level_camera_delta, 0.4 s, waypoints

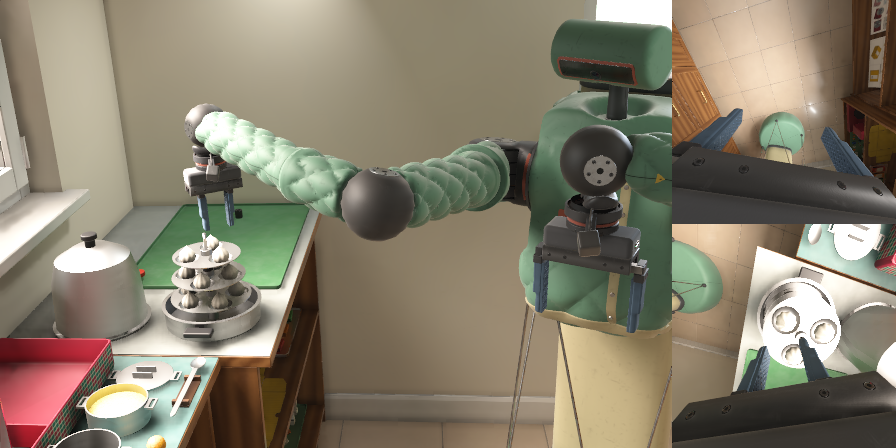R -277 596 1577, 1 100 0, -91 1 -41, 41. L 307 508 946, 0 100 0, -84 0 54, 110. Base. Camera 830, -2 36 93, 100 5 0

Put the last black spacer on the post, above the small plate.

R489483640495463487500 L499500501500500500500 B500500500
